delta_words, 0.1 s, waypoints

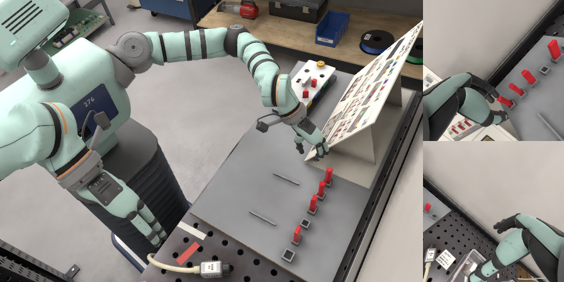R -201 464 223, 0 100 0, 76 0 -65, 81, tips 13 -10 103, 18 89 104, 3 89 105. L 132 719 495, 0 100 0, -81 0 58, 28, tips 13 -19 105, 18 -60 105, 3 -60 106. Base. Camera 866, -14 78 62, 98 18 0

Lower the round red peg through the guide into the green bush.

R right 0 tipaway 0 L left 1 down 5 near 40 tipnear 1 cw 3 tipright 1 open 1t500500500i500500500m500500500 B500500500
